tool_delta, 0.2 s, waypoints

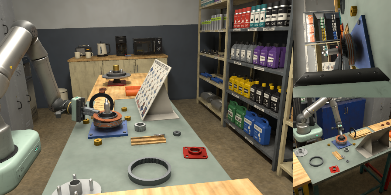R -244 350 1033, 94 12 -31, -11 99 4, 2. Base. Camera 1247, -1 26 96, 100 3 0

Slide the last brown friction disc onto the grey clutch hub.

R500500499500500500498 B500500500
